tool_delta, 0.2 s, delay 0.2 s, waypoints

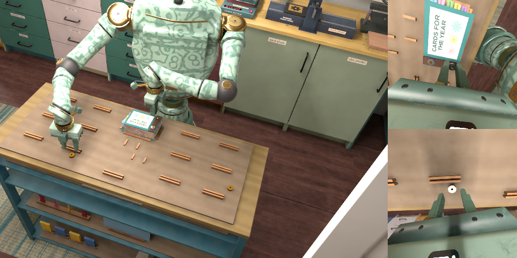R -393 1100 920, 0 100 1, 99 1 -13, 39. L -74 1057 1117, 0 100 0, 29 0 96, 17. Base. Camera 1166, 7 72 69, 100 -10 0

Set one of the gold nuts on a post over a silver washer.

R500501501 L501501504500500500484 B500500500
